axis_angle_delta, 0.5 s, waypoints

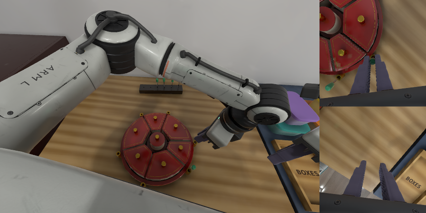R 332 -290 909, 0 0 -100, 60 -80 0, 30. L 366 -78 848, 13 23 -97, 87 -49 0, 11. Base. Head 14 52. Camera 143 19 1274, 60 15 -78, 25 -97 0

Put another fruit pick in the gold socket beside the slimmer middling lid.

right position: 0.0 0.0 0.0
left position: 0.0 -0.1 0.2; rotation: -0.98 0.19 -0.05 0.3; gripper: 2.7
base: 0.0 0.0 0.0
